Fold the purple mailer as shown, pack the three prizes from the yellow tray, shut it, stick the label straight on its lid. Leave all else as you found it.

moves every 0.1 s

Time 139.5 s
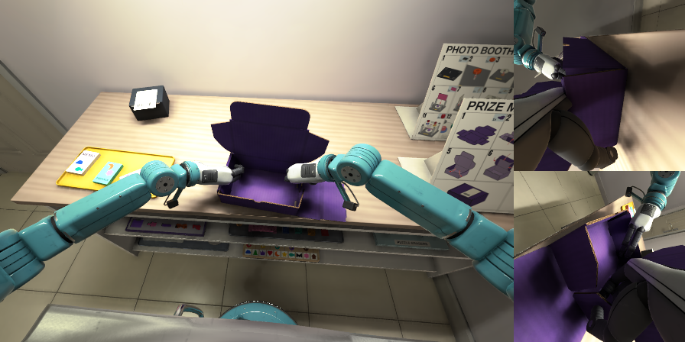C555 R531633340511589544401506514000t517536607i520550608m506545561e599585269 L476633350516564575401505516034t515476624i521426625m504429625e395589270 E505554

Lt500496500m500499500
hold
Lt500497500i500499500
Lt500497500
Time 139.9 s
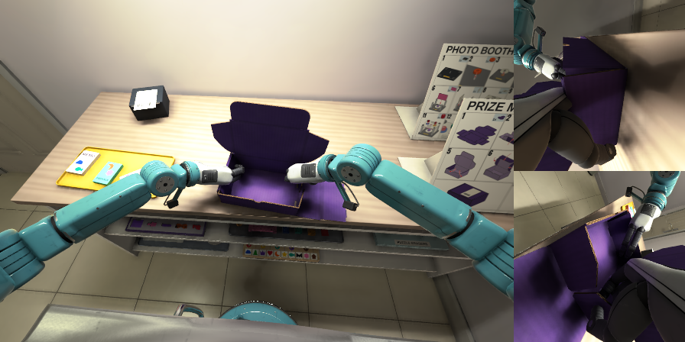C555 R531633340511589544401506514000t517536607i520550608m506545561e600585269 L476633350516564575401505516031t515472624i521425625m504427625e395589270 E505554

Lt500497500
Lt500497500
Lt500497500
hold
Lt500497500
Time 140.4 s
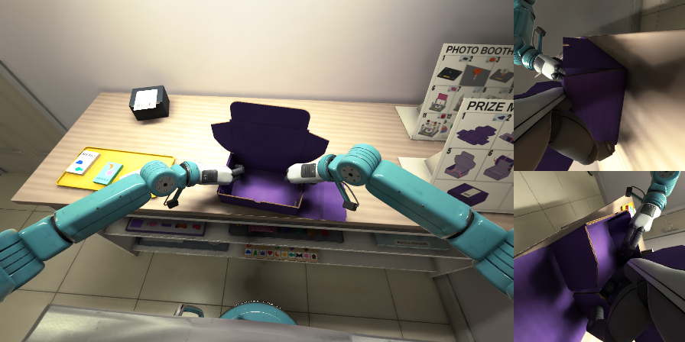C555 R531633340511589544401506514000t517536607i520550608m506545561e600585269 L476633350516564575401505516027t515467624i521424625m504427625e395589270 E505554

hold
Lt500497500
hold
Lt500498500
Lt500498500
Lt500497500
hold
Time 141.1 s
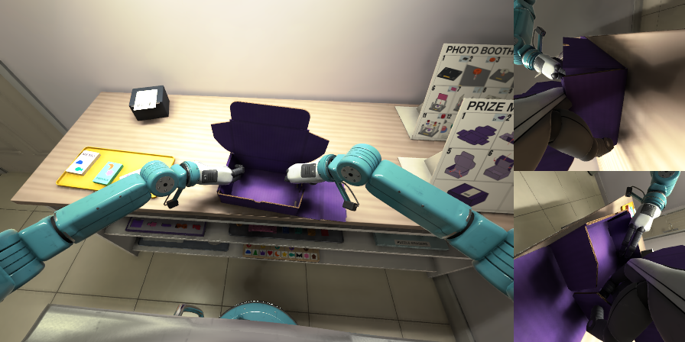C555 R531633340511589544401506514000t517536607i520550608m506545561e600585269 L476633350516564575401505516023t516463624i521424625m504427626e395589270 E505554

Lt500497500
hold
Lt499498500
Lt499497500
hold
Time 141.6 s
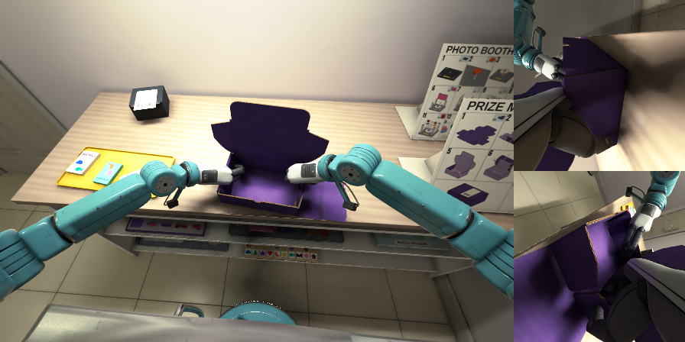C555 R531633340511589544401506514000t517536607i520550608m506545561e600585269 L476633350516564575401505516019t515459624i521424625m504427626e395589270 E505554

Lt500500499i500502500
Lt502489495i500509499m500505499
Lt503476488i499518496m500510497
Lt505467480i499525492m501514495
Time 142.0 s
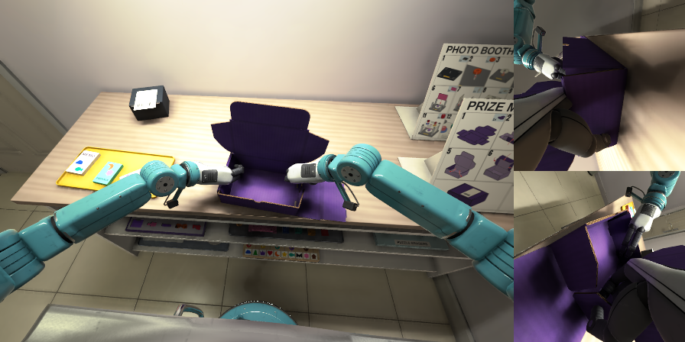C555 R531633340511589544401506514000t517536607i520550608m506545561e599585269 L476633350515564575401505516010t516455622i521430625m504430625e395589270 E505554

Lt505469482i499520494
Li499520494m500511496
Lt505470482
hold
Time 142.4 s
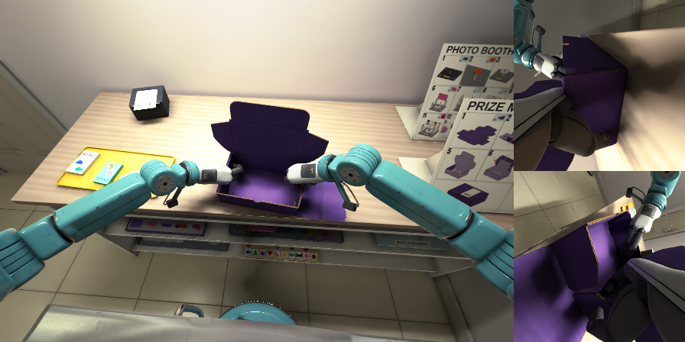C555 R530633340511589544401506514000t517536607i520550608m506545561e600585269 L476633350515565575401505516008t515454622i520432624m504431624e396589270 E505554

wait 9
L499511497
L499508497
L499506497
L499504497
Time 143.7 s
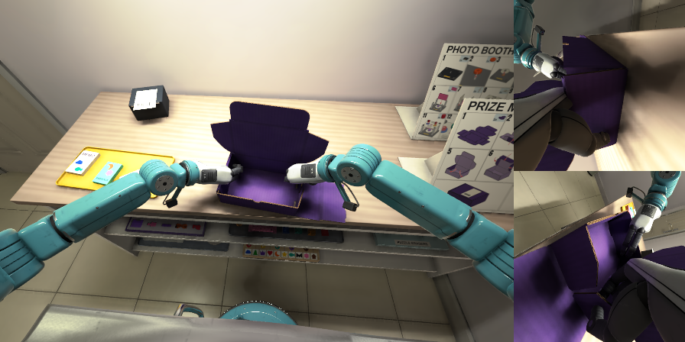C555 R530633340511589544401506513000t517536607i520550608m506545561e600585269 L476633350515565575401504516007t515454622i520433624m504432624e395589270 E505554

Lt505469481i500520493m501511496
hold
L500504497
hold
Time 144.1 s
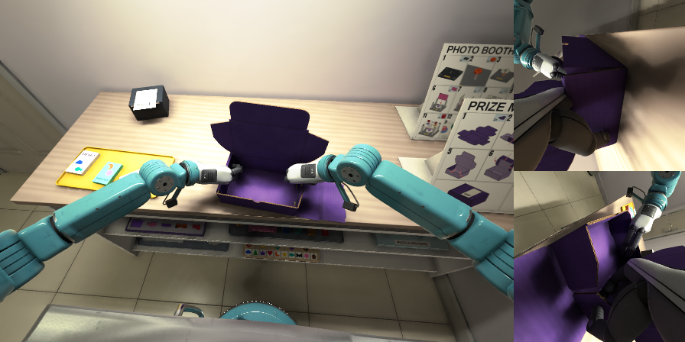C555 R530633340511589544401506513000t517536607i520550608m506545561e600585269 L476633350514564575401504516005t516453622i521434624m504433624e396589270 E505554

hold
L500503497
L500502497
L500501497
L500501497
hold
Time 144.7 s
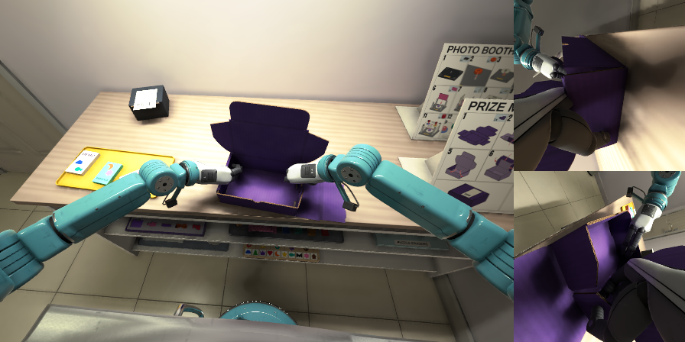C555 R530633340511589544401506513000t517536607i520550608m506545561e600585268 L475633350514564576401503516004t516453622i521435624m504434624e395589269 E505554

hold
L500503497
L500506497
L500508497
L500511497t504468481i499516494m500509497
L500513497504504499500
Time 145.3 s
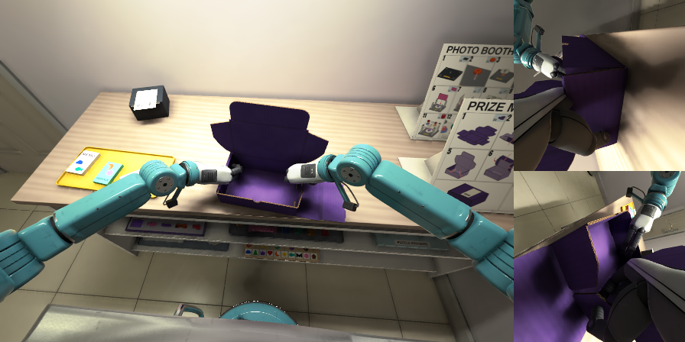C555 R530633340511589544401506513000t517536607i520550608m506545561e600585269 L475633350514564576401504515004t516453622i521435624m504434624e396589270 E505554

L500516497
L500518497504505499500
L500520498
hold
